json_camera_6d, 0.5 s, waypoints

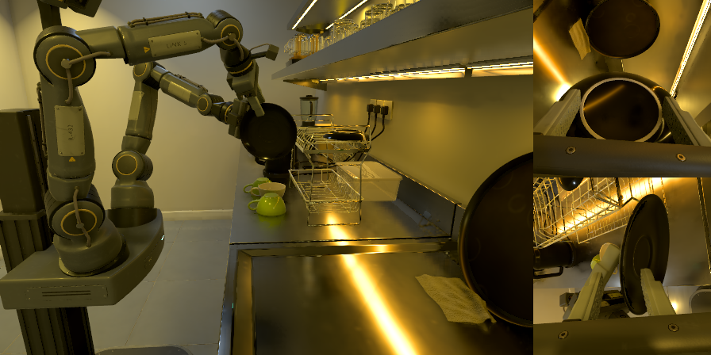R -18 -194 880, 34 57 75, -4 81 -59, 40. L 1 -138 933, 79 40 -46, 21 -89 -41, 90. Camera 446, -1 -96 -27
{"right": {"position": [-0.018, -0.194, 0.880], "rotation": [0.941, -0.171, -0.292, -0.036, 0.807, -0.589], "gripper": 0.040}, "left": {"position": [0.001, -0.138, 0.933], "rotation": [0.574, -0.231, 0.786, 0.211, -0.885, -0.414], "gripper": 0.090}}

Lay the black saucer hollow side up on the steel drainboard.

{"right": {"position": [-0.018, -0.194, 0.880], "rotation": [0.941, -0.170, -0.292, -0.037, 0.807, -0.589], "gripper": 0.000}, "left": {"position": [0.001, -0.138, 0.933], "rotation": [0.574, -0.230, 0.786, 0.210, -0.886, -0.413], "gripper": 0.080}}
